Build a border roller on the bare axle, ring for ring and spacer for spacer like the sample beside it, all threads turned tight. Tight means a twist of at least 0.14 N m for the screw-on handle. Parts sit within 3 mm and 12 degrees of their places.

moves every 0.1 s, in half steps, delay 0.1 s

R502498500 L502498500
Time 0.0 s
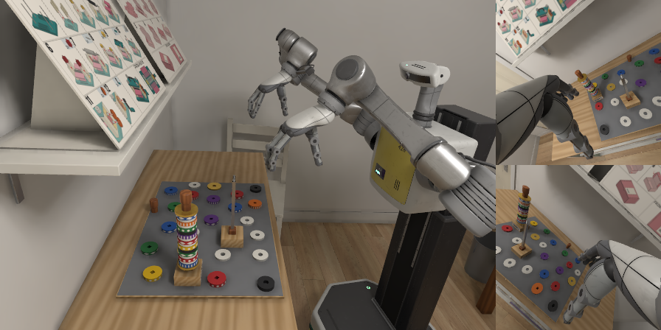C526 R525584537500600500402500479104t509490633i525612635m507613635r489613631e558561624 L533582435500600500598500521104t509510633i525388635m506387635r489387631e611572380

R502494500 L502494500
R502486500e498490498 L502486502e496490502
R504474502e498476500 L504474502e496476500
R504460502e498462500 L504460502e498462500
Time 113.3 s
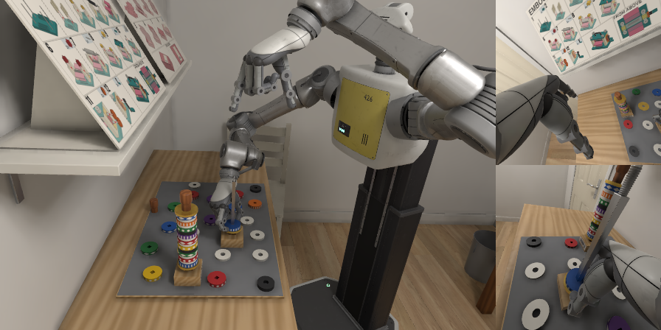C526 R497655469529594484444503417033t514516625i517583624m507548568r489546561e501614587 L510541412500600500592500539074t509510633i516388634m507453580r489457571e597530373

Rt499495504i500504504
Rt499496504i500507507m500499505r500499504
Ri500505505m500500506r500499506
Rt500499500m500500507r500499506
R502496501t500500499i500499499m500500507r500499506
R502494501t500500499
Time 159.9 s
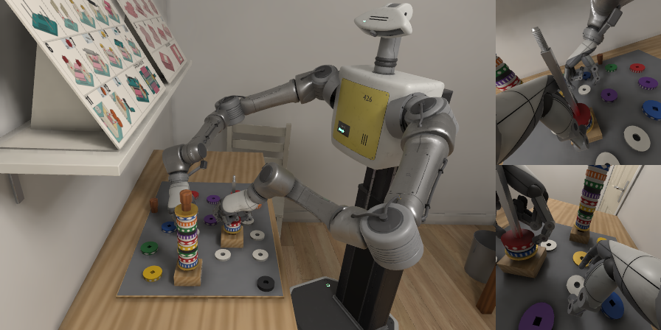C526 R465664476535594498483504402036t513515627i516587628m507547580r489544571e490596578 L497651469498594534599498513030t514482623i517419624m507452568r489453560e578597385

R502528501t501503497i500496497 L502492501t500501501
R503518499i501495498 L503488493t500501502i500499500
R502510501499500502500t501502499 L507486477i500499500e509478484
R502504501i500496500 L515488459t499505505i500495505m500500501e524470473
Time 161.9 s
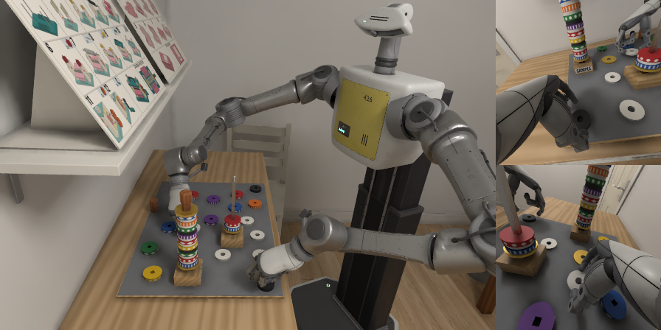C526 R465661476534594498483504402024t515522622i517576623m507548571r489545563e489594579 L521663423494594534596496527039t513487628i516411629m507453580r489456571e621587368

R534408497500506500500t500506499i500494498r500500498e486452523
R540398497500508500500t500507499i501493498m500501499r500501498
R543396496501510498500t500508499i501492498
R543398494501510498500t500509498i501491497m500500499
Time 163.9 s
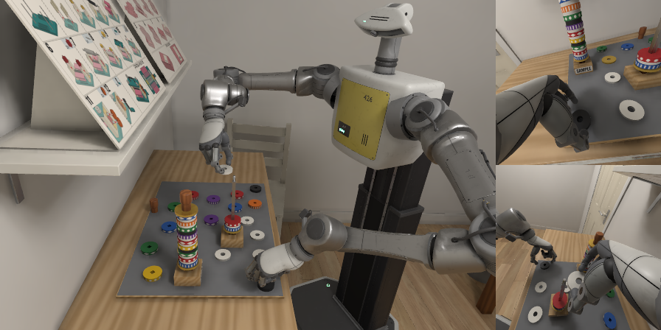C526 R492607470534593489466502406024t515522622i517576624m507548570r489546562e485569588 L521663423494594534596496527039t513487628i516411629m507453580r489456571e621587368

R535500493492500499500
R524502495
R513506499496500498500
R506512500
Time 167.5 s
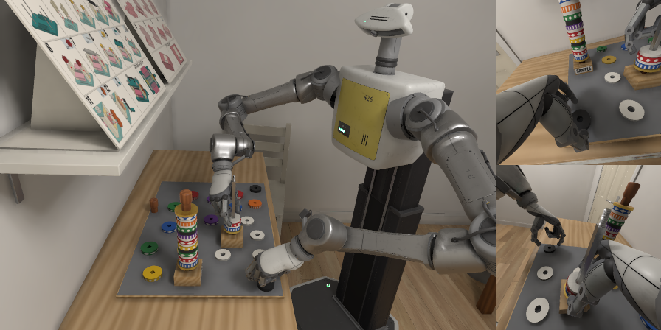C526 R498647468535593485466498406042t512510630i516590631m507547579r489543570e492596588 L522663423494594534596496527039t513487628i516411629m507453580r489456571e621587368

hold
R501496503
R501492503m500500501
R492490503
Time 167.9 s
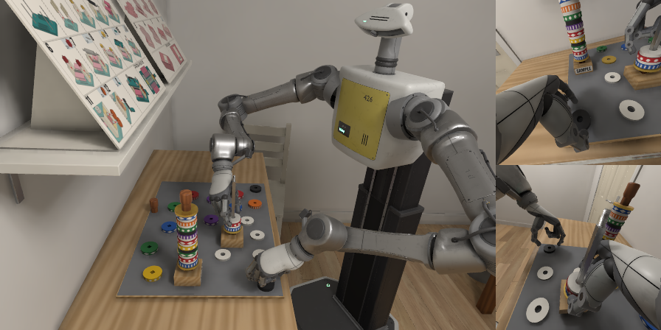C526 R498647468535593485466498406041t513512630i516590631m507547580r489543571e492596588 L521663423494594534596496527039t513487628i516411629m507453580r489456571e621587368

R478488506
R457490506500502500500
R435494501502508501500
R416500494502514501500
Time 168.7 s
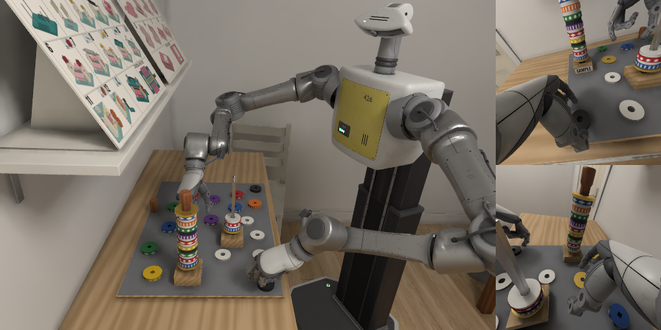C526 R468648464532593482449501414041t513512630i516590631m507547580r489543571e489592581 L521663423494594534596496527039t513487628i516411629m507453580r489456571e621587368

R398524469504528502500e496504431
R402530471504530502500e500508426
R405536472504530502500e505512420
R417540477504526502500e508514421
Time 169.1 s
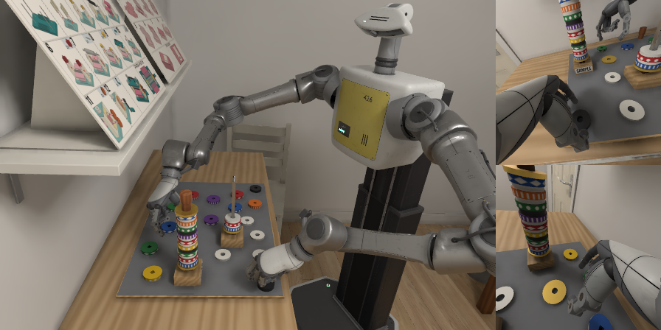C526 R446655458530593479433504426041t513512630i516590631m507547580r489543571e489593566 L521663423494594534596496527039t513487628i516411629m507453580r489456571e621587368

R432538481503522503500e511514427
R453532489503518503500
R474526496501512503500
R489516500501508503500 L503498503
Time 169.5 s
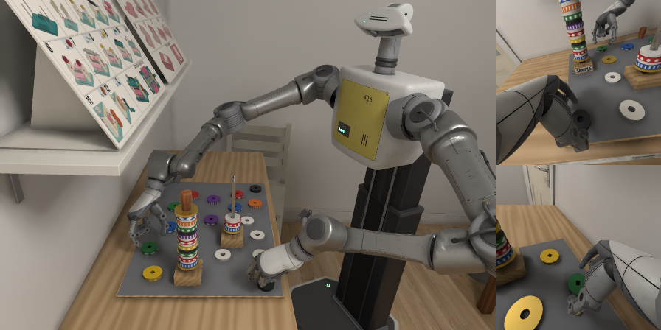C526 R435662454527594477425505434041t513512630i516590631m507547580r489543571e491596555 L521663423494594534596496527039t513487628i516411629m507453580r489456571e621587368

hold
R501500503
hold
hold
R501514503497500501500t501503497i500496497
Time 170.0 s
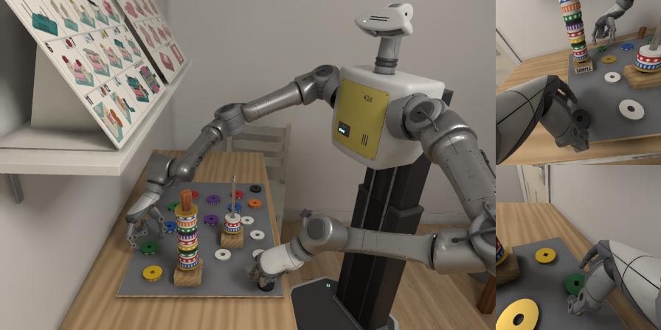C526 R435663454525594477423505436041t513512630i516590631m507547580r489543571e491596554 L522663423494594534596496527039t513487628i516411629m507453580r489456571e621587368

R501530503497498501500t501504495i500495495
R501532503t501504495i500495495
R502520501t501504496i500496496
R503512503t501503497i501495498
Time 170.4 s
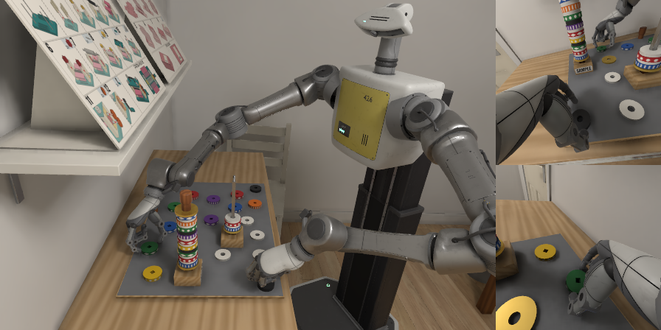C526 R434668454525594476424504435033t514516625i516584625m507547580r489543571e493599552 L522663423494594534596496527039t513487628i516411629m507453580r489456571e621587368

R503506503
R503502503t499500503i500498500
Rt500504503i500495499m500500497r500500498
Rt500509502i501491498r500500497
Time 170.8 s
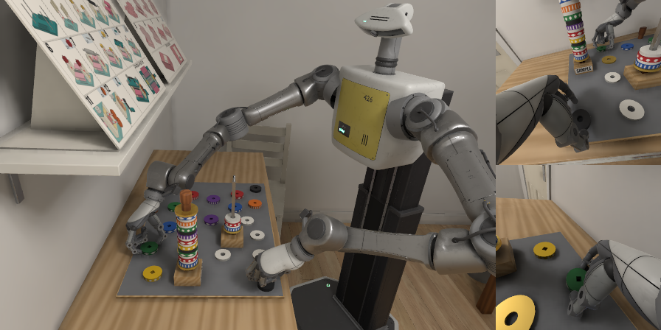C526 R434669454525594476424504435032t514517624i517582624m507547580r489543571e493600552 L522662423494594534596496527039t513487628i516411629m507453580r489456571e621587368

Rt500510500m500500496r500500497
R504502502t501511498i502489497m500500497r500500497
R504498502t501511497i501490497m500500497r500500497
R507484503t501511497m500500497r500500497
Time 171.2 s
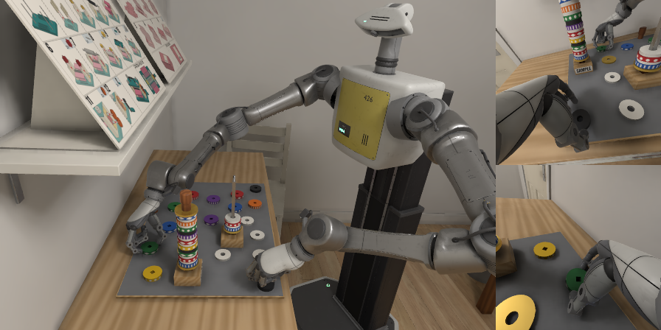C526 R434669454525594476424504435030t514518625i517580623m507547576r489543567e493599552 L522663423494594534596496527039t513487628i516411629m507453580r489456571e621587368

R511468505t501511497m500500497r500501497
R522450509t501511498m500500497r500501497
R535438514500496500500
R550430520500492500500t501510498m500500497r500501497e483470553
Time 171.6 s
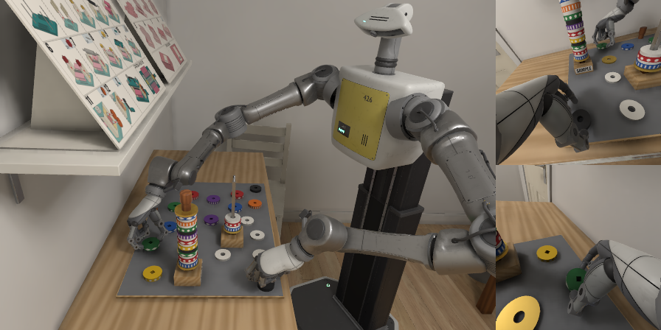C526 R437662455525594476424504435029t514519624i517581623m507547572r489544563e491597559 L522663423494594534596496527039t513487628i516411629m507453580r489456571e621587368

R560424522500490500500
R566420523500488500500t501510498m500500497r500501498
R571422522499484497500t500510499m500501498r500502499
R573422523499482497500t500511499
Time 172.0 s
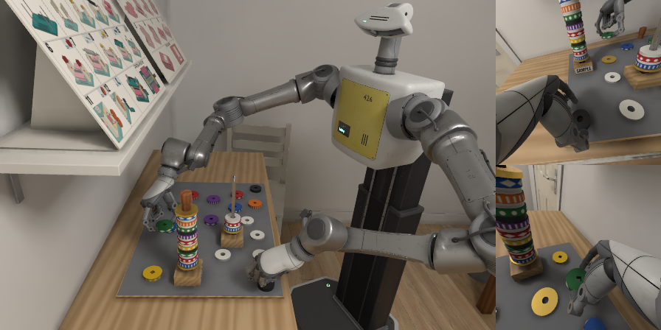C526 R449647459525594478429503430029t514518623i517581623m507547569r489546560e488591572 L522663423494594534596496527039t513487628i516411629m507453580r489456571e621587368

R574424526501480498500t500511499r500501500
R574424526501478498500t501511498
R574424526501474498500e491450533
R574424526501472498500e491444529
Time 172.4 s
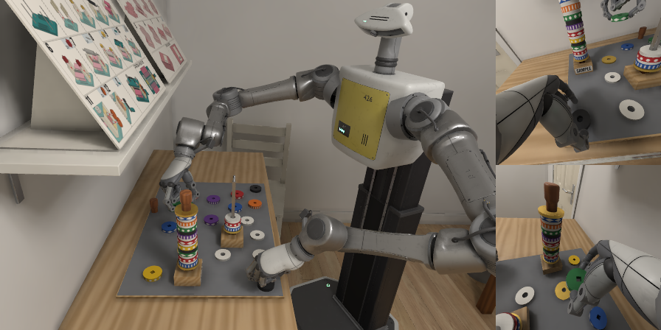C526 R464632464528594482439503421030t514518624i517581623m507548568r489547560e486583582 L522663423494594535596496527039t513487628i516411629m507453580r489456571e621587368

R572426525501470498500
R570426524501472498500
R566430523501472498500t500511498i501490498
R556440521501476498500t500511498
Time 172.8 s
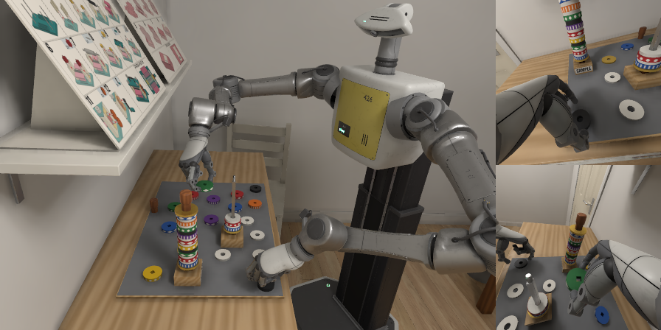C526 R479617469531594488456503410030t514518624i517581623m507548568r489547560e485573587 L522663423494594534596496527039t513487628i516411629m507453580r489456571e621587368

R546450514501482498500t500511498
R530466510501488498500t500510499
R519478506501490498500t500510498
R509490504t500510498
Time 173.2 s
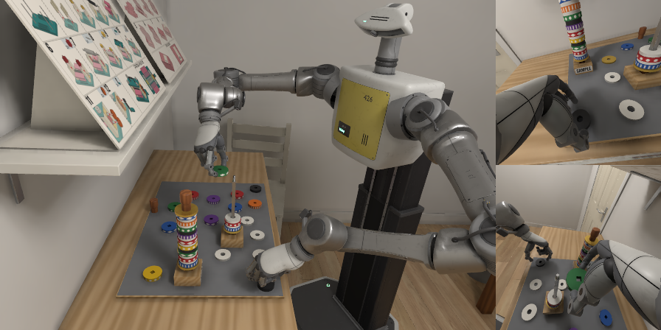C526 R487608472532594492466504406030t514518624i517581624m507548568r489547560e485568588 L522663423494594534596496527039t513487628i516411629m507453580r489456571e621587368

Rt500511498
R503498503t500510499
Rt500510499
R504498502t500510498
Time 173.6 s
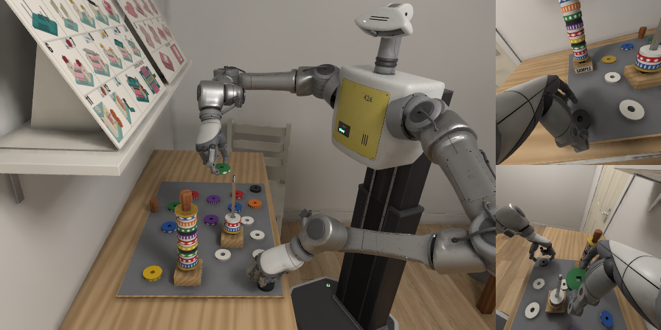C526 R488608472533594493468504405030t514518624i517581624m507548568r489547560e485568588 L522663423494594534596496527039t513487628i516411629m507453580r489456571e621587368

R516498498498500499500t500511498
R532498491t500511498
R539498488t500510499
R539500488t500510498
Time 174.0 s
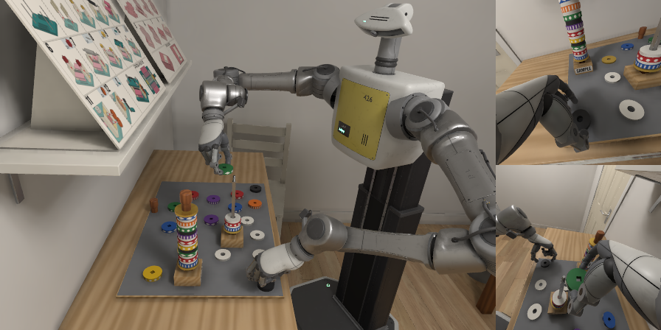C526 R492608470533594492468503405030t514519623i517581624m507548568r489547560e485569587 L522663423494594534596496527039t513487628i516411629m507453580r489456571e621587368

R532500491t500510498
R521502496499500497500t500511498
R511508500t500510499
R503516503t500510499
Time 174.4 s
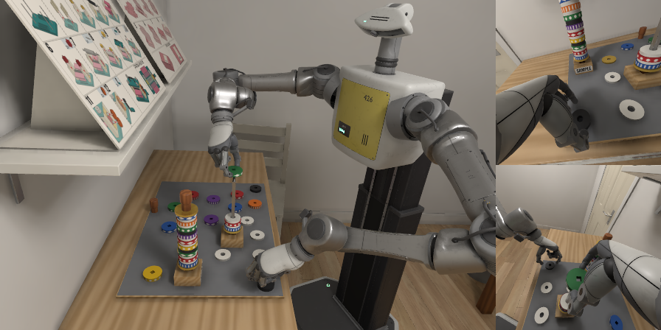C526 R497608468534594492468503405030t514519623i517581624m507548568r489547560e485570586 L522663423494594534596496527039t513487628i516411629m507453580r489456571e621587368

R501520503t500510498
R501520503t500511498
R503520503t500511498
R503522503t500510498
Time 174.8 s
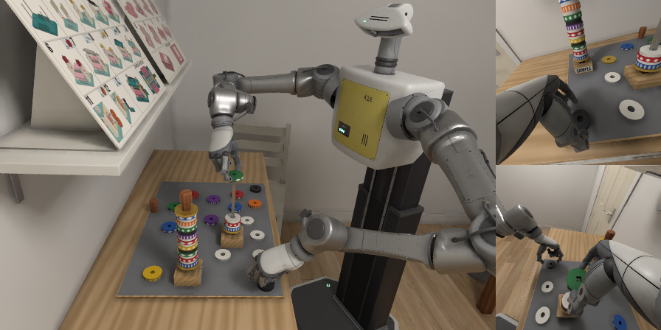C526 R497612468534594492468503405030t514519623i517581624m507548568r489547560e485573586 L522663423494594534596496527039t513487628i516411629m507453580r489456571e621587368

R502526501t500510498
R502532501t500510498
R501548503499500502500t500510499
R501566503t500510499
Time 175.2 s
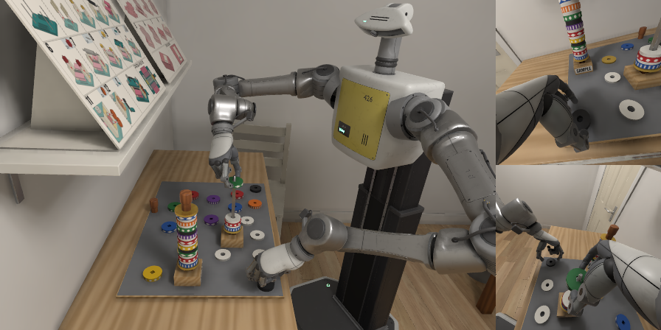C526 R497619468534594492468503405030t514519623i517581624m507548568r489547560e486578586 L522663423494594534596496527039t513487628i516411629m507453580r489456571e621587368

R501582503t500510499e510546497
R503590503t500511498
R503584503t500511498
R504568502t500511498
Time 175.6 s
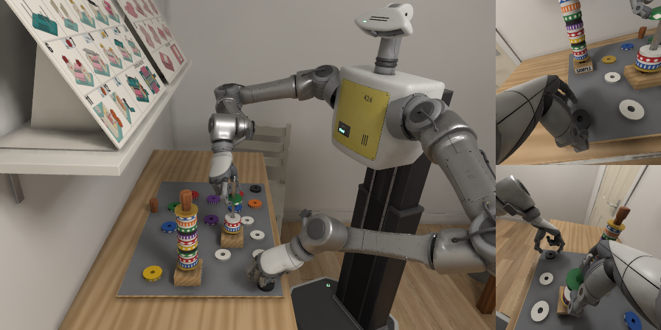C526 R497636468534594492468503405030t514518623i517581624m507548568r489547560e489588586 L522663423494594534596496527039t513487628i516411629m507453580r489456571e621587368

R504548502t500511498
R501530503t500511498
R501516503t500511498
Rt500510498
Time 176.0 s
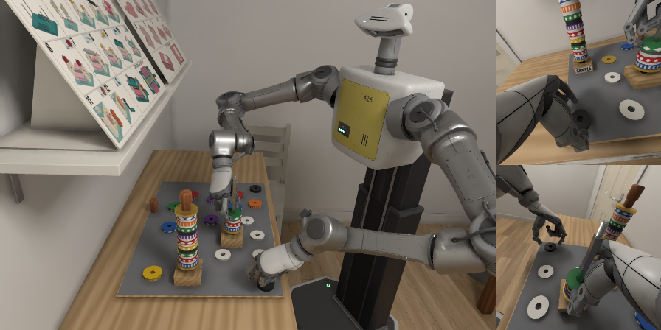C526 R497646468534594492468503405030t514519623i516581624m507548568r489547560e490593586 L522663423494594534596496527039t513487628i516411629m507453580r489456571e621587368

Rt500510498
Rt500510499
Rt500508499i501492499 L501502503t501498498i500502498
Rt500503500i500497500 L501516503t501495495i500505495
R501496503t500499500i500501500 L502530501498500499500i500505495
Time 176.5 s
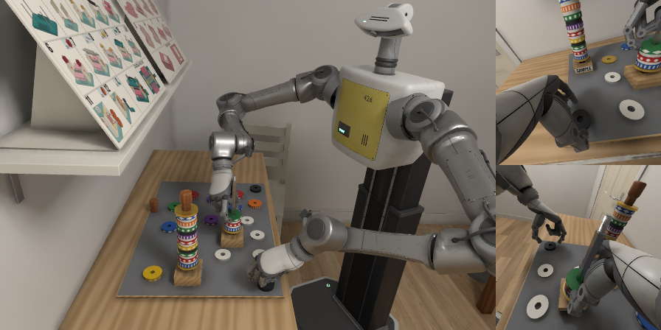C526 R498646468534594492468503405030t514518623i516581624m507548568r489547560e490593586 L522663423494594534596496527037t513486627i516413628m507453580r489456571e621588368

R501494503t500499501 L500532500t501496496i500505496
R499490502 L502524501i500505498
R486488507t500499502i500501500 L501514503
R469488513500502500500t499497504i500503502 L501504503t500498500i500505500
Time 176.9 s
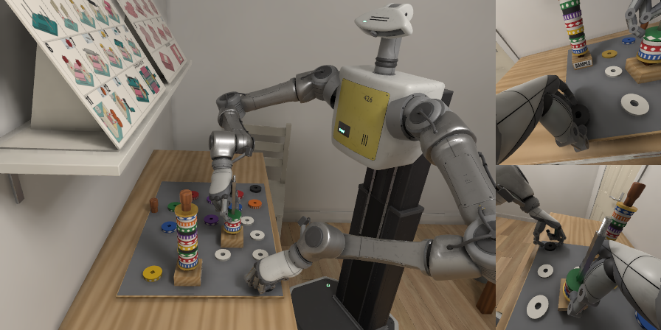C526 R497645468534594492468503405033t514517624i516583624m507548568r489547560e490592586 L522669423495594534596495527029t514481622i517420623m507453580r489456571e621592370

R444492520500508500500t498493507i500508508m500499504r500499503 L501500503t500499501
R425498525500512500500t499494505i500507507m500499507r500497507 Lt500498502i500502500
R407506531500518500500t499497502m500498508r500497507 Lt500494501i501505499m500500498r500500498
R402510534502520501500t500499499m500500507r500498507 Lt500490499i501509497m500500496r500500497
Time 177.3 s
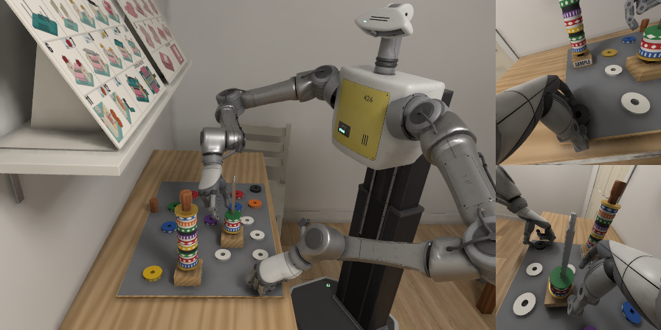C526 R484644472533594490462503407042t512510631i516591631m507547573r489545565e489589589 L521670423495594534596496527028t514482623i517422623m507453580r489456571e621592370

R414510532502518501500t500501499m500500505 L502498501t500490499r500500497
R429508525500514500500r500500503 L501494503t500490497i501509497m500500497r500500497
R451506519500510500500m500500502 L498480504t500490497i501509498m500500497r500500497
R471502514 L497464507t500490497m500500497r500500497
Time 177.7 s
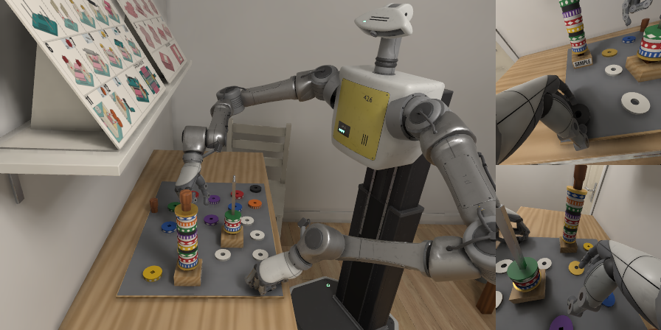C526 R467647478533593486452504413041t513511630i516591631m507547579r489544570e490588591 L522669423495594534596495527026t515480623i517423623m507453575r489456567e621591369

R488498508r500500501 L492446514t500491498m500500497r500499497
L484432524t500491499m500500497r500499497
L472418536500504500500t500491499m500500497r500499497e453454494
R502500501 L464412546500510500500t500491499m500500497r500499497
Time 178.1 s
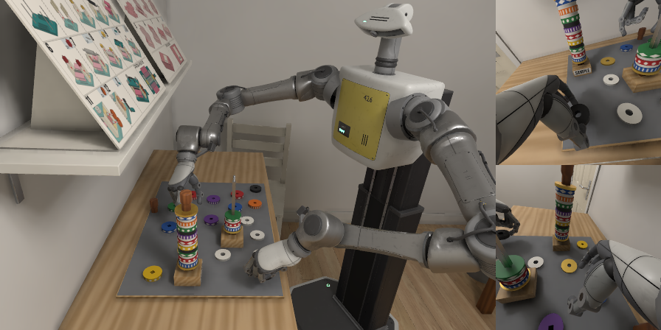C526 R464647479532594486451504413041t513511630i516591631m507547580r489544571e490588591 L519658426495594534596496527026t515480622i517422623m507453571r489455563e616584368

L462410551500514500500t500491498m500499497
L460412555500518500500t500491498r500499498
L460412557500520500500t500491498r500499499
L459412559501522498500t500491499
